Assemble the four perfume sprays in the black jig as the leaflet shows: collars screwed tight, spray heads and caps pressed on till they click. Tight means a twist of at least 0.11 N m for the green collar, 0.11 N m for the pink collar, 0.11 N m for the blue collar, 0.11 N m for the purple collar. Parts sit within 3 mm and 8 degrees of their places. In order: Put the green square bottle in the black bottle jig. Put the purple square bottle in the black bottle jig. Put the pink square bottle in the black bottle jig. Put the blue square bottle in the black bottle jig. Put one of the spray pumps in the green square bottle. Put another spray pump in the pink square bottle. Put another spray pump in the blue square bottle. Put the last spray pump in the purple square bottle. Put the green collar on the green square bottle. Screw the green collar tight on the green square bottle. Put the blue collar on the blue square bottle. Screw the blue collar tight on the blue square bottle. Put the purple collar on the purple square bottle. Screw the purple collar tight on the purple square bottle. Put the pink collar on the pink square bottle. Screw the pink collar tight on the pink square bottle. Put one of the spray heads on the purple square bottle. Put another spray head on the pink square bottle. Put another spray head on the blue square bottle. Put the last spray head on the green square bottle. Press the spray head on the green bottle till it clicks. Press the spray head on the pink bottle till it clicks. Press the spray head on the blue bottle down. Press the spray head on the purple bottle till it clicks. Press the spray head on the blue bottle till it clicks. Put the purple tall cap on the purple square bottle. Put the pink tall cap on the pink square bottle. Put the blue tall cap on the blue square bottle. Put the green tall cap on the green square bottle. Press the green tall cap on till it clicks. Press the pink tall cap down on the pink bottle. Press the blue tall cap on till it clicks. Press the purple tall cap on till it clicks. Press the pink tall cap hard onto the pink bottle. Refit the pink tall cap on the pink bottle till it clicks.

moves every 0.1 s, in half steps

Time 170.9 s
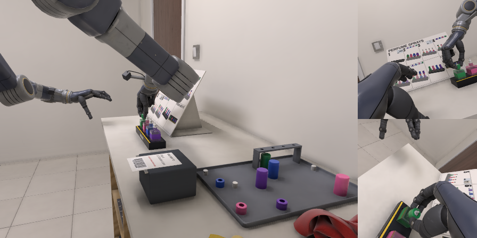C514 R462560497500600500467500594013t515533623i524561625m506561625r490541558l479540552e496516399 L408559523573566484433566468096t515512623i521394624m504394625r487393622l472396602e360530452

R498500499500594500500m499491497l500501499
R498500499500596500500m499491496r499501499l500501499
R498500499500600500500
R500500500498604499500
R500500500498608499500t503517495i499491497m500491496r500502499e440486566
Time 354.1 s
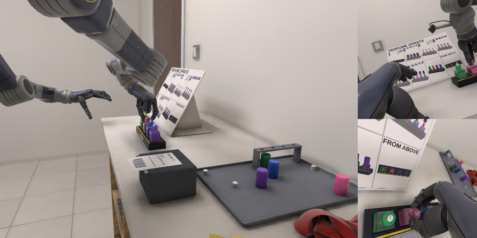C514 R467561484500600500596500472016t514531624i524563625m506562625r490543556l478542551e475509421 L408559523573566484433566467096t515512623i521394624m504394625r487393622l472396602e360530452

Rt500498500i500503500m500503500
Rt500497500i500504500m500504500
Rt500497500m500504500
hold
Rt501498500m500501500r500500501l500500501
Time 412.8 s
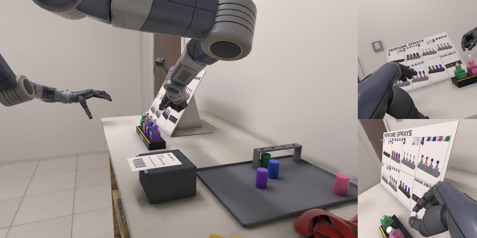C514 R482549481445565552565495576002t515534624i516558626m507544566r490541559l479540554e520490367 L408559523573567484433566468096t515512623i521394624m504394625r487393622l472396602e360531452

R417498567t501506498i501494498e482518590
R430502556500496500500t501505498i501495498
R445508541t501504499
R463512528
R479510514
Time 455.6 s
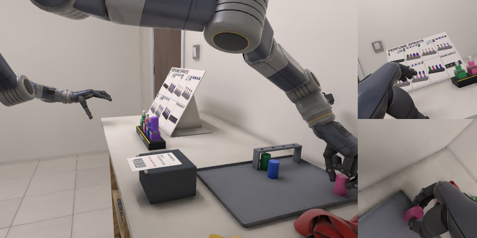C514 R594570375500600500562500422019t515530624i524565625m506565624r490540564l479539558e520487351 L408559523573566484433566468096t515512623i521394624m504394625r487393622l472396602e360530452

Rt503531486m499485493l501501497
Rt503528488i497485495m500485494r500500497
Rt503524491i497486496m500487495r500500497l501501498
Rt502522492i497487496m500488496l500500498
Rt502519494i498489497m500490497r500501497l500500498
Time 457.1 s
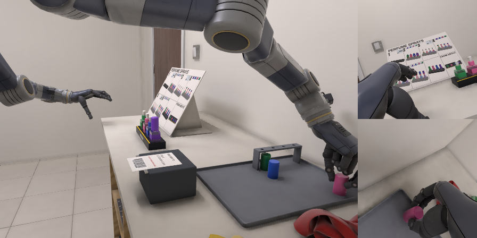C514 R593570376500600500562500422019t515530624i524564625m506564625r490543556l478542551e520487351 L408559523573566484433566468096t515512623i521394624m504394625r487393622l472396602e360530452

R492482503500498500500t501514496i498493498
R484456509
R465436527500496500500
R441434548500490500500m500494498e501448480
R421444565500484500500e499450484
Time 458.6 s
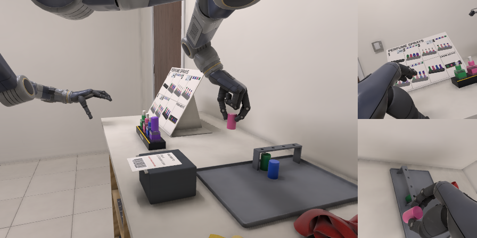C514 R538544423500600500591500459019t515530624i524564625m506564625r490543556l478542551e522468362 L408559523573566484433566468096t515512623i521394624m504394625r487393622l472396602e360531452

R401494581502470501500e495508579
R402496579500472500500e488504587 Le497494505
R402496579500472500500e483506593
R402498579500472500500e476510593
R403500580502472501500e470516591
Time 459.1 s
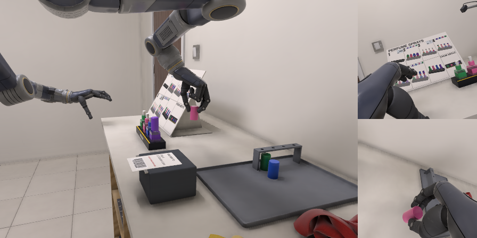C514 R509543447501600500599499488019t515530624i524564625m506564625r490543556l478542551e518470386 L408559523573566484433566467096t515512623i521394624m504394625r487393622l472396602e360530452

R403498580502474501500e461510590
R403500580500476500500e453508593
R403500580500478500500e446512589
R404498579500480500500e441510582
R410500572502482501500e435510576
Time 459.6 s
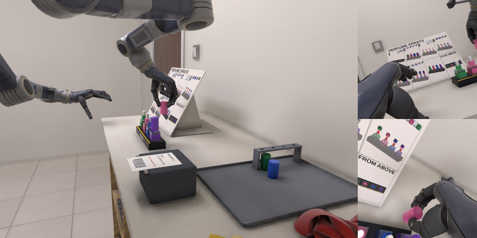C514 R485543467501600499600499508019t515530624i524564625m506564625r490543556l478542551e505473410 L408559523573566484433566467096t515512623i521394624m504394625r487393622l472396602e360531452

R421500565502486501500e440508563
R437506551502490501500e447508549
R453512538502492501500
R472512524
R489506508500498500500
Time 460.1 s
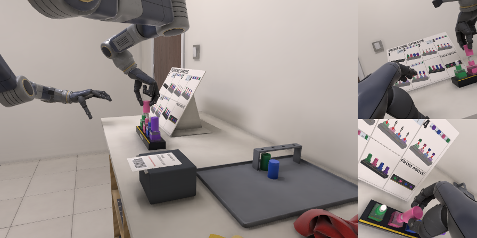C514 R466545483500600500598500519019t515530624i524564625m506564625r490543556l478542551e492475422 L408559523573566484433566467096t515512623i521394624m504394625r487393622l472396602e360531452

hold
hold
hold
hold
R502498496
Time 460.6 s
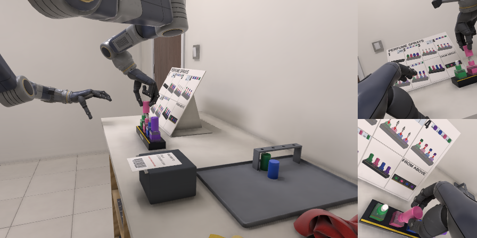C514 R466545483500600500598500519019t515530624i524564625m506564625r490543556l478542551e491475422 L408559523573566484433566468096t515512623i521394624m504394625r487393622l472396602e360531452

R503500495
hold
hold
R501498498
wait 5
R502500496504500497500
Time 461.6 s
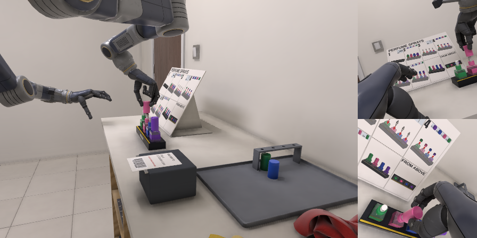C514 R467545483500600500598500519019t515530624i524564625m506564625r490543556l478542551e492475422 L408559523573566484433566468096t515512623i521394624m504394625r487393622l472396602e360531452

R504502497506500497500
R504502497504500497500
R502504496501500498500
R499512497
R499518497
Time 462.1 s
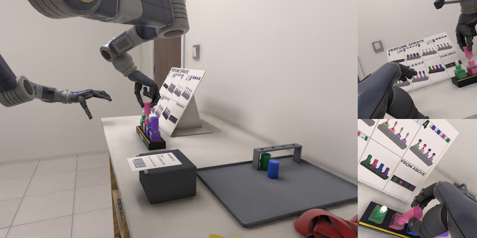C514 R468547483502600502598497519019t515530624i524564625m506564625r490543556l478542551e492476422 L408559523573566484433566468096t515512623i521394624m504394625r487393622l472396602e360531452

R499520497
R501520498
R501520498
R499518497t502513496i499494498m499494498
R499514497
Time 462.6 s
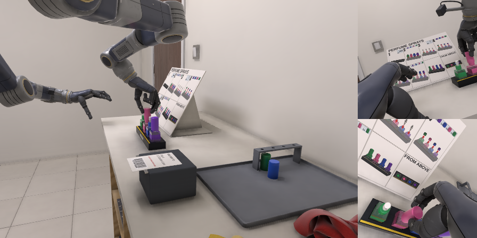C514 R467553483502600502598497519019t515530624i524564625m506564625r490543556l478542551e491480422 L408559523573566484433566468096t515512623i521394624m504394625r487393622l472396602e360531452

R501512498
R501510498t502514496i499492498
R500508496t502515495i499491498m500493497
Rt501516495
hold
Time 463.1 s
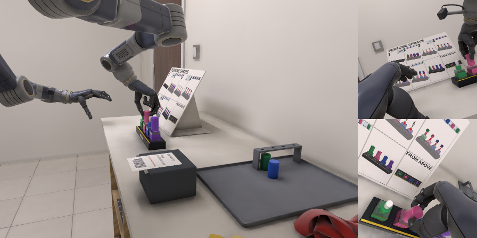C514 R467555483503600502598497519018t516531624i524564625m505564625r490543556l478542551e491481422 L408559523573566484433566468096t515512623i521394624m504394625r487393622l472396602e360531452

Rt501515496
hold
Rt501511497i499494498m500495498
R501502498t500504499i500498500m500498500
Rt500499500i500501500m500501500
Rt500498500i500502500m500502500
Rt500497500i500504500m500504500
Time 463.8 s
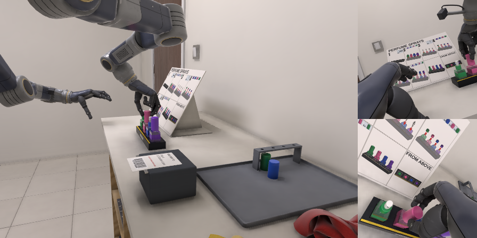C514 R467555483502600502598497519022t516528624i524566626m505565625r490543556l478542551e491482422 L408559523573566484433566468096t515512623i521394624m504394625r487393622l472396602e360531452

Rt500496500i500505500m500504500
Rt500493500i500508500m500507500r500500503l500499501
Rt499494500i499506500m501506500r500499504l501498505
Ri499503500r500498507l500499504
Rt499498500r500499504l500499502
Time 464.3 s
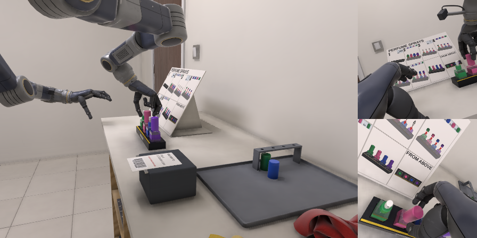C514 R467556483502600502598497519038t515521624i524574626m506573625r490541561l478540555e491482422 L408559523573566484433566468096t515512623i521394624m504394625r487393622l472396602e360531452

Rr500501503l500500502
Rt500499500r500500502
R501492498r500500502e499488502
R503470495500502500500l501500502
R509450487500504500500r500500501
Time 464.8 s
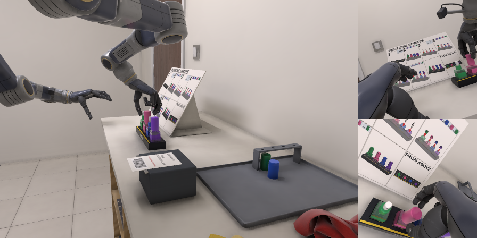C514 R468553483503600502598497519039t515520624i524574626m506574625r490541565l478540557e491479422 L408559523573566484433566468096t515512623i521394624m504394625r487393622l472396602e360531452

R538460459500508500500r500499501
R569480433500512500500l500500501e562486447
R586492419499516502500r500499501e570488431
R590496414499518502500l500499501e568488423
R590498414499520502500e560486421
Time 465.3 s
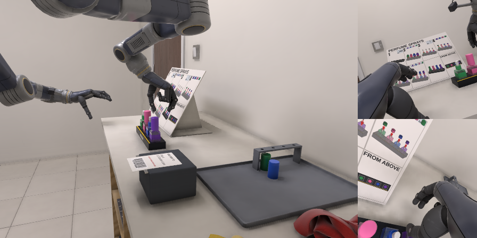C514 R485547466502600502600498507039t515520624i524574626m506574625r490540566l478539559e507475407 L408559523573566484433566468096t515512623i521394624m504394625r487393622l472396602e360530452

R588496415500520500500e553488417
R588496415500522500500e548488412
R588496415497522501500e540490410
R588498415497522501500e531490410
R589498416500524500500e524486411
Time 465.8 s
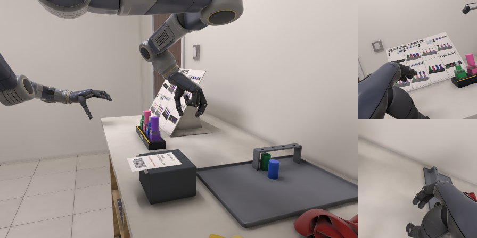C514 R510547443501600501599499486039t515520624i524574626m506574625r490540566l478539560e519471382 L408559523573566484433566468096t515512623i521394624m504394625r487393622l472396602e360530452

R590498414500524500500e517484412
R588498415499524502500 Le500498504
R586500414499522502500
R588498415498522499500e499490420
R589496416498522499500e494486429
